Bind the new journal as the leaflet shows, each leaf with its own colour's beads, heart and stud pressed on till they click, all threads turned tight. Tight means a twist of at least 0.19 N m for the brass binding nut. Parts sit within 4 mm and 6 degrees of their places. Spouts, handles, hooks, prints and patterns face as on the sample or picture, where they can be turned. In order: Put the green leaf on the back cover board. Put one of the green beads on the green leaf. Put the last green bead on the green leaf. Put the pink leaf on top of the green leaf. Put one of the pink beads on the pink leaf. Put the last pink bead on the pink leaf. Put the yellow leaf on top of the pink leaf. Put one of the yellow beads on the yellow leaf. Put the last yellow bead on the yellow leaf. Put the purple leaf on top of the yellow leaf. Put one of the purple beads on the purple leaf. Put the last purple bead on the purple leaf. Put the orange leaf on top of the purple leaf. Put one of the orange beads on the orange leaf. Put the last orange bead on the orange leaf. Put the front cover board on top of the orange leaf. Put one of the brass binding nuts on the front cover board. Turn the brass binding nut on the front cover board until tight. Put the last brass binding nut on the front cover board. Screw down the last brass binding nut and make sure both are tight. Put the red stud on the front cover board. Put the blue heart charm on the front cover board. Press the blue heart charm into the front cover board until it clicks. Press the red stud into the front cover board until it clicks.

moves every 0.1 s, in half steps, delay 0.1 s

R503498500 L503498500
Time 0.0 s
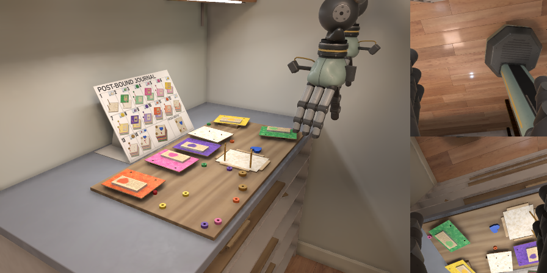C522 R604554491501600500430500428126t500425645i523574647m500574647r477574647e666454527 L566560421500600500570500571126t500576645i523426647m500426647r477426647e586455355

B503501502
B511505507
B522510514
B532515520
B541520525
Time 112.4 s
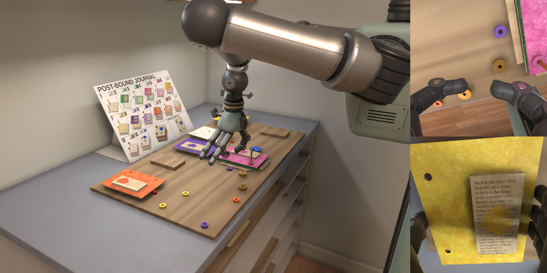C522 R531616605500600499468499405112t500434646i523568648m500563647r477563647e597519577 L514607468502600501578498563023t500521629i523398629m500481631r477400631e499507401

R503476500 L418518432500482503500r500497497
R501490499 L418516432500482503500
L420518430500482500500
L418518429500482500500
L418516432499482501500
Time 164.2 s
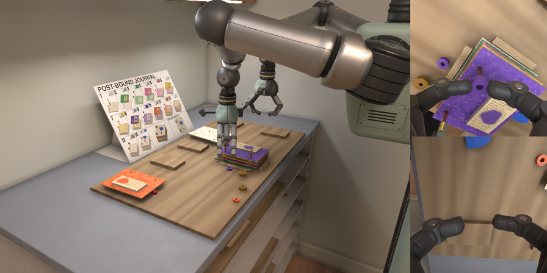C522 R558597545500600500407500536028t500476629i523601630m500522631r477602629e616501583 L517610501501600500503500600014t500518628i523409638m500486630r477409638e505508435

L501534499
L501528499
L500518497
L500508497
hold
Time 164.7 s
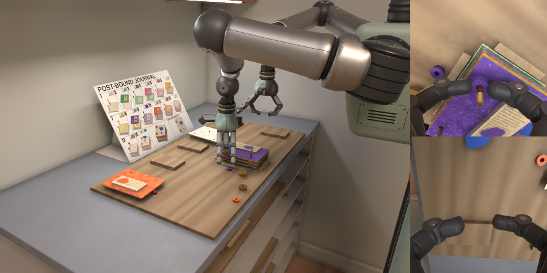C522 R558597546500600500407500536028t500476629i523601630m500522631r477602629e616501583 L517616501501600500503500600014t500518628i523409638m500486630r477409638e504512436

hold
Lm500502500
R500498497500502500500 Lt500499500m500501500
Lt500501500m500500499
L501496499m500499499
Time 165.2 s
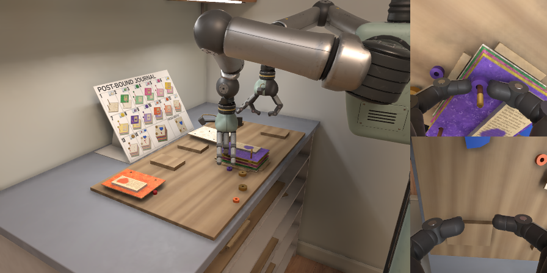C522 R558597545500600500407501537028t500476629i523601630m500522631r477602629e616501583 L517616501501600500503500600015t500518629i523409638m500485630r477409638e504512436

L501486499t500502500
R500500494 L501472499m500498500
R489502477 L501456496t500503500m500497500
R475504457500498500500 L500446494t500502500i500498499r500498499
R459508436 L493454493i500493495m500498500r500493495
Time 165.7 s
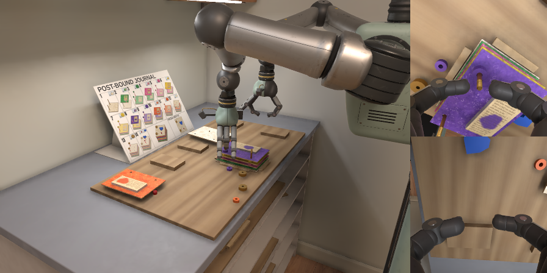C522 R554598540501600499407501536028t500476629i523601630m500522631r477602629e612502581 L517606501501600500503500600021t500521628i523408637m500482630r477407637e505507434

R448512419 L483468489i500492494r500492493
R442514411e408502447 L460482474501506499500i500492494m500499501r500495496
R441512409e410502440 L438490460501512501500i500494496r500496497e489486458
R442512408e417508439 L422500450500516500500e489490455
R444512409e420522436 L413506446500518500500i500499499r500496496
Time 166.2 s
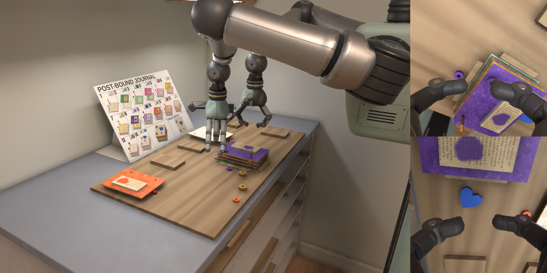C522 R538602515501600500407501536028t500476629i523601630m500522631r477602629e588503566 L502604492501600501513499599023t500521628i523399631m500481631r477401632e503503425

R445514411e424548440 L410510446500518500500i500499499r500496497
R444514412e428558439 L410510446500518500500
R445520414e434554433 L410510446501518501500i500497497
R448526416e441542426 L408508445500516503500
R458538432e452532429 L410508443500516503500
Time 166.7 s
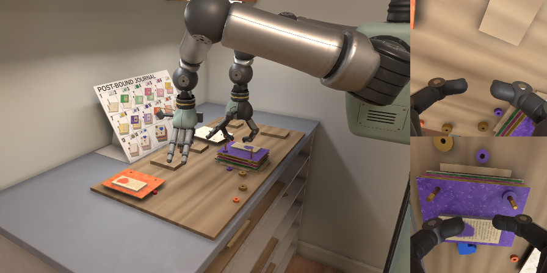C522 R523608492501600499407501536028t500476629i523601630m500522631r477602629e570515547 L476607477501600501529499596023t500521628i523399631m500481631r477398630e501504413

R469546449e465524442 L410508446500518500500e492526477
R485546473500500503500e479520465 L412508449500518500500e492530486
R494540489e489518483 L412510449499518501500e494524497
R500522500 L415508452500516503500e493530504
L425508456501514501500
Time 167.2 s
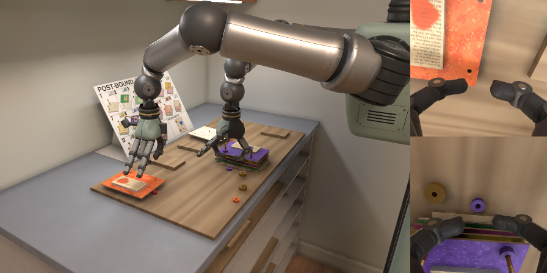C522 R520618486501600500407501537028t500476629i523601630m500522631r477602629e564520538 L454609463501600502543498590023t500521628i523399631m500481631r477398630e499510409

L441506463500512500500
L462502476499508501500
R504498501 L483498489500504503500
hold
hold
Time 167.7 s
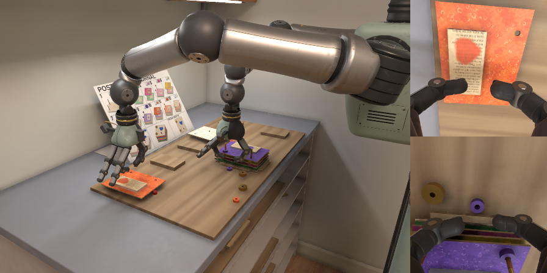C522 R520618486500600500407500536028t500476629i523601630m500522631r477602629e565520539 L444611457500600502549498587023t500521628i523399631m500481631r477398630e498513410

hold
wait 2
L504498501
L506498503
hold
hold
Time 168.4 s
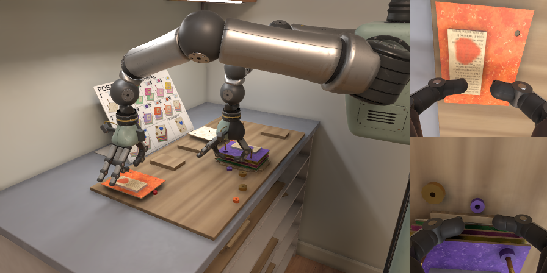C522 R520618486500600500407500536028t500476629i523601630m500522631r477602629e565520539 L444611457500600502548498587023t500521628i523399631m500481631r477398630e498513410

L504498501
hold
Lt500501502i500498498m500499501
Lt500510510i500503503m500490509r500506505
Lt500526517i500513509m500471516r500516511
Lt500545515i500522513m500455515r500523515
Lt500543508i500519511m500460507r500522512
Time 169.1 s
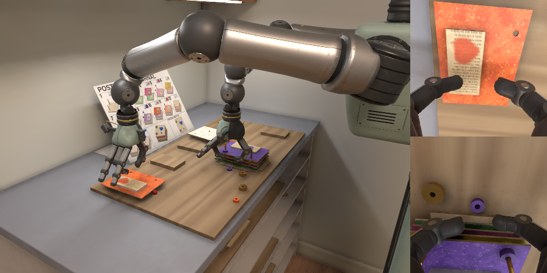C522 R520618486500600500407500536028t500476629i523601630m500522631r477602629e565520539 L444611458500600502548498587056t500536642i523407637m500463644r477407637e498513410

Lt500528501i500515507
Lt500516497m500487497
Lt500507498m500493498
Lm500496499
Lt500500499i500501500m500501500r500502500
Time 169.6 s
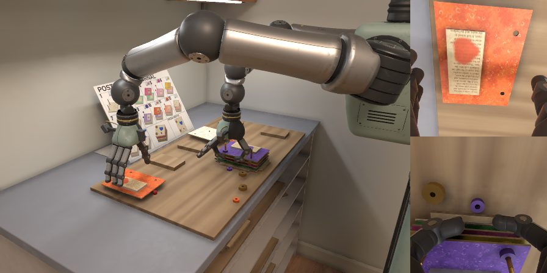C522 R520618486500600500407500536028t500476629i523601630m500522631r477602629e565520539 L444611458500600502548498587126t500574645i523426646m500427646r477425646e498513410

R503508500 L506508500t500496499i500505500m500504500r500506500
R503522500 L506526500t500497501i500502501m500502501r500502501
R503530500 L506538500497502500500t500501500i500501500r500501500
R501530499 L503540500t500500501m500501500r500501500
R503526500 L503534500500500500500t500496501i500503500m500503500r500504500
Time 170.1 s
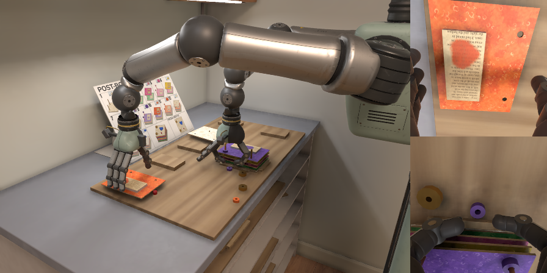C522 R520623486500600500407500536028t500476629i523601630m500522631r477602629e564524538 L445617458500600501549499587126t500573645i523429647m500429647r477429647e498517412

R504518501 L506524500
R503508500 L506510500t500501500i500499500m500499500r500500499
Lt500502499i500499500m500499500r500498500
L503498500t500501499r500499500
Li500501500
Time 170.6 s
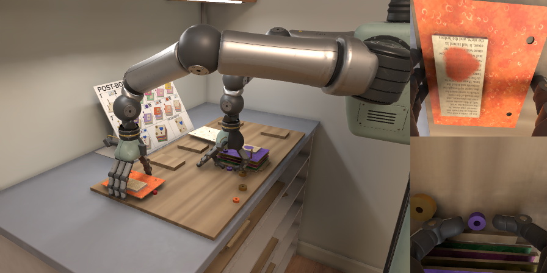C522 R520627486500600500407500537028t500476629i523601630m500522631r477602629e564525538 L445622457501600501549499587123t500571645i523430647m500430647r477430646e498519412

Rm500499499
R504500501t500504500m500495499
R506504500t500505500
Rm500495500
Rt500503500m500496500
Rt500503500m500496500
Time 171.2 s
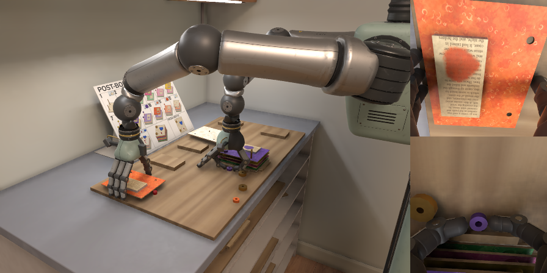C522 R520627486500600500407500536019t500480629i523601630m500516630r477602629e564526538 L445622457501600501549499587123t500571645i523431647m500430647r477431646e498519412

R501500501m500496500
Rt500503500m500496500
Rt500500499i500500499m500498499r500499501
Ri500498502r500495504
Rt500502499i500497502m500497498r500494505
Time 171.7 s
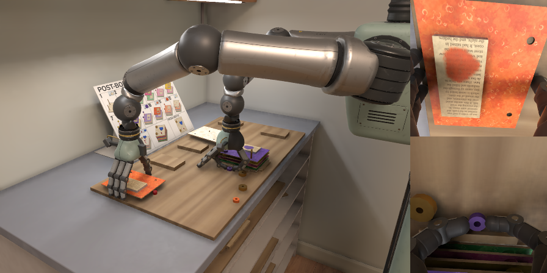C522 R520627486500600500407500537015t500481628i523600631m500514630r477601630e564526538 L445622457501600501549499587123t500571645i523431647m500430647r477431646e498519412

Ri500497502m500497499r500494505
Ri500496503r500494505
R506494500i500494505r500494505
R506488500i500494505
R503482500i500494504r500496503
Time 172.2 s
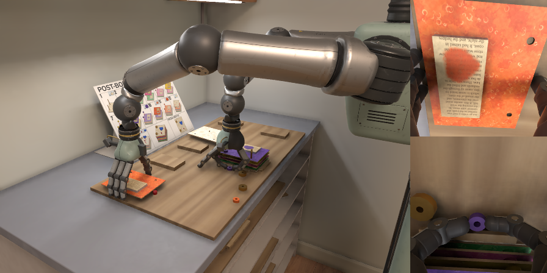C522 R520626486500600500407500536015t500482628i523596635m500514630r477596635e564525538 L445622457501600501549499587123t500571645i523431647m500430647r477431646e498519412

R501474501
R501468501
R503466500i500499501r500499501
R503474500
hold
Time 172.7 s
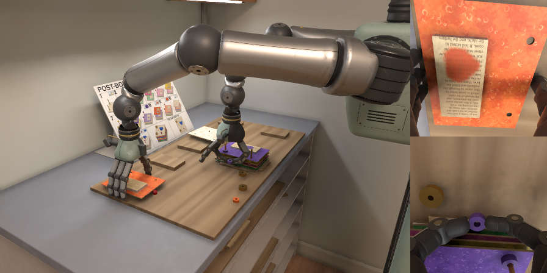C522 R520619486500600500407500536015t500482628i523592637m500514630r477594637e564521539 L445622457501600501549499587123t500571645i523431647m500430647r477431646e498519412

R504496501r500502498
hold
hold
R504484501500494500500e501482499
R510464501500488500500
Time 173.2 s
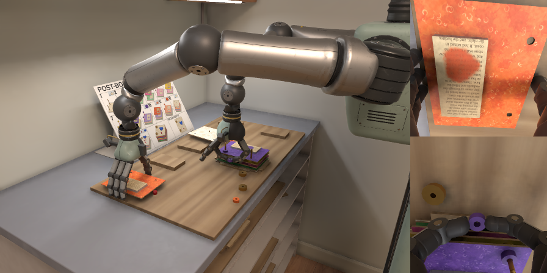C522 R520616486500600500406500534015t500482628i523591638m500514630r477591638e565519539 L445622457501600501549499587123t500571645i523431647m500430647r477431646e498519412

R524450501500480500500
R541446504500474500500e518442516
R557452506500470500500e523440520
R566462507501470499500e524460527
R561476504500476497500e521478527
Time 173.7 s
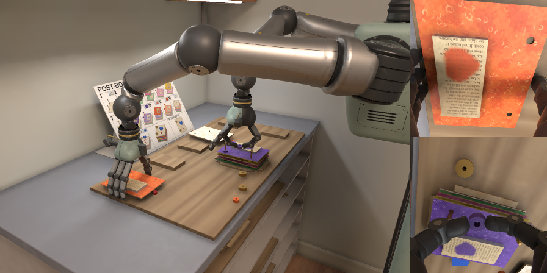C522 R532605487500600500401500512015t500482628i523591638m500514630r477591638e570507544 L445622457501600501549499587123t500571645i523431647m500430647r477431646e498519412

R548484506499482499500
R528492503500490500500
R513496501500496500500
hold
hold
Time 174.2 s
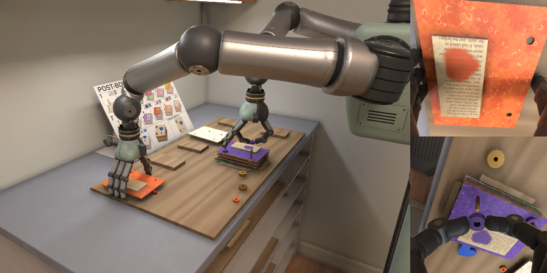C522 R538603488500600500400500503015t500482628i523591638m500514630r477591638e572504548 L445622457501600501549499587123t500571645i523431647m500430647r477431646e498519412

R503506500
R503514500
R501516499
R501514499
R503514500
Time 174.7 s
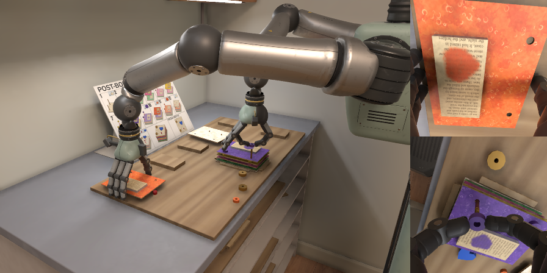C522 R538606488501600500400501503015t500482628i523591638m500514630r477591638e571507547 L445622457501600501549499587123t500571645i523431647m500430647r477431646e498519412

R504514501
R504514501
R501518501
R503526500
R503532500
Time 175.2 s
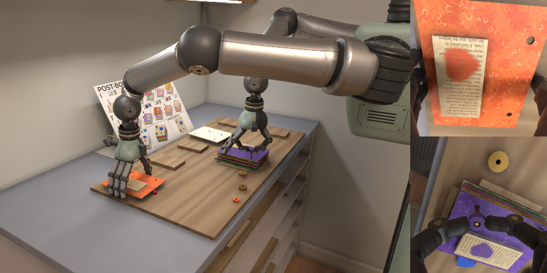C522 R538612488501600500400501503015t500482628i523591638m500514630r477591638e570510547 L445622457501600501549499587123t500571645i523431647m500430647r477431646e498519412

R503528500
R503520500
R503508500
hold
hold
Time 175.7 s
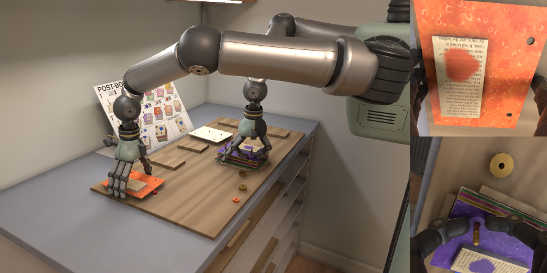C522 R538617488501600500400501503015t500482628i523591638m500514630r477591638e569514547 L445622457501600501549499587123t500571645i523431647m500430647r477431646e498519412

Rt500501500m500498500r500503498 Lt500497500i500503500m500503500r500504500
Rt500499500m500499500r500501500 L503498500t500495500i500504500m500504500r500505500
Rm500501500 Li500504500m500504500r500505500
R503496500 L503498500t500497500i500504500m500504500r500504500
R503486500t500499500m500502500r500499501 Lt500498500i500504500m500504500
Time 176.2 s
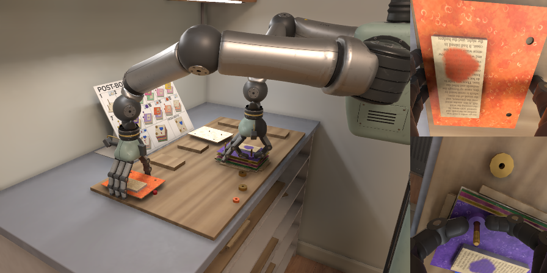C522 R538616488501600500400501503017t500480629i523591638m500515631r477592638e569514547 L444622457501600501549499587113t500566645i523436647m500436647r477437647e498519412

R503472500t500498500r500500501e504478499 Lt500501500i500499500m500499500r500501500
R503458503t500497500m500503500 Lt500497501i500499500m500499500r500501500
R503448503t500498500i500505496m500503500r500505496 Li500500501
R501452507t500499500i500508494m500503500r500506495 Lt500495501i500503500m500502500r500503500
R501464516500498500500i500509493r500508493 Lr500504501
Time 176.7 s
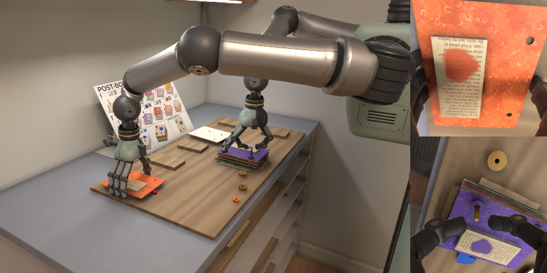C522 R538606488500600500400500503022t500478628i523595635m500518631r477593638e572506548 L445622457501600501549499587113t500566645i523436647m500436647r477437646e498519412

R500474537500490500500i500507495r500508494 Lm500502500
R498480555500482500500t500501501r500506495 L503496500t500496501
R495486578500474500500i500502498r500505496 L504490501
R494488593500468500500r500504497e542484545 L504482501
R493490600500468500500i500503498e544482541 L503476500
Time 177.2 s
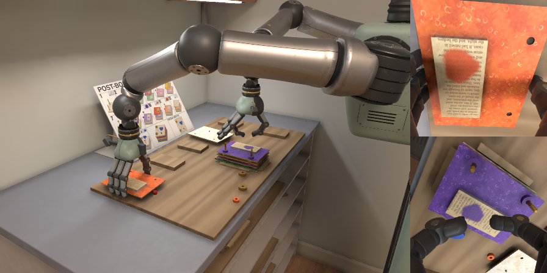C522 R535601508500600500402500481023t500479629i523600632m500519631r477599633e580502558 L444620458501600501549499587112t500566645i523437647m500437647r477438647e498518412

R491490605500466500500r500504496 L503472500
R493492603500466500500i500502498r500503497 L504468499
R493492606501468501500r500503497 L504466499
R491492605501468501500 L503478500
R493492603500466500500e528490517 L503490500
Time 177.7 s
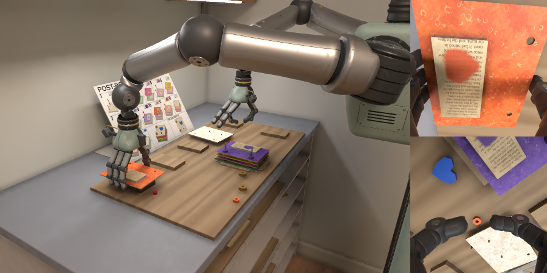C522 R532599534500600499411500454022t500479629i523602629m500519631r477602629e593499568 L445613458501600501549499587112t500566645i523437647m500437647r477438647e498514411

R491492605500466500500e524488513
R491492605501466501500
R493492600501468501500
R494494593500470500500
R496494569500478500500
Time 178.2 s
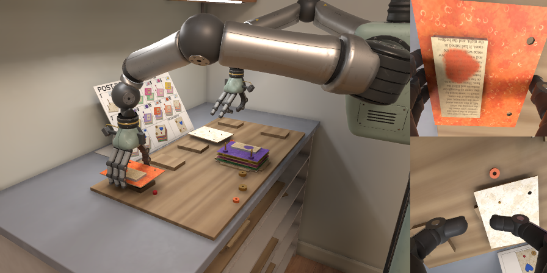C522 R529598561500600499429499430022t500479629i523602629m500519631r477603629e599498572 L445613458501600501549499587112t500566645i523437647m500437647r477438647e498514411

R497494545503484500500
R500496523
hold
hold
hold
hold
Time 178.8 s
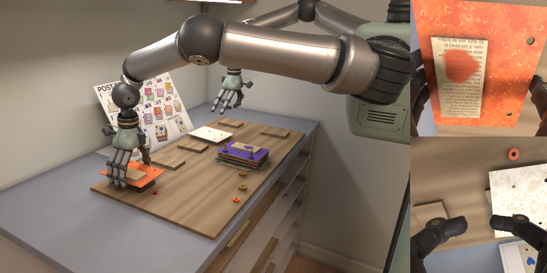C522 R528597568500600500434500425022t500479629i523602629m500519631r477603629e599497572 L445613458501600501549499587112t500566645i523437647m500437647r477438647e498514411

hold
R500498497
hold
hold
R504500499
hold
